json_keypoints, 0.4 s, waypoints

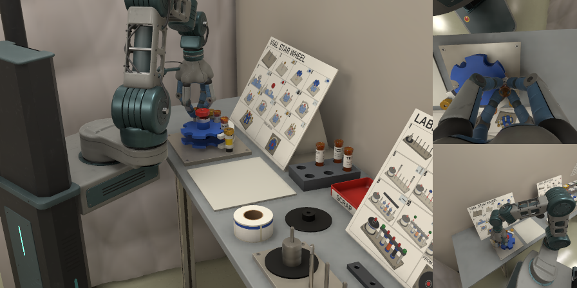R 379 -20 95, 0 0 -100, 97 24 0, 18, tips 0 -18 157, 18 0 157, 0 19 157, -19 0 157. Base. Camera -757 -1177 687, 66 63 -40, 68 -73 -4
{"arm": {"points": [378.7, -20.1, 215.1, 360.7, -24.4, 95.0, 397.4, -15.2, 95.2], "thumb": [0.0, -18.2, 157.2], "index": [18.3, 0.0, 157.2], "middle": [0.0, 18.7, 157.0], "ring": [-18.5, 0.0, 157.2]}, "base": [0.0, 0.0, 0.000]}

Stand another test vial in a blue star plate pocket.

{"arm": {"points": [378.1, -21.1, 210.0, 367.5, -23.4, 89.9, 389.7, -17.9, 90.0], "thumb": [0.0, -9.5, 152.9], "index": [4.2, 0.0, 149.9], "middle": [0.0, 4.2, 149.9], "ring": [-3.8, 0.0, 149.9]}}
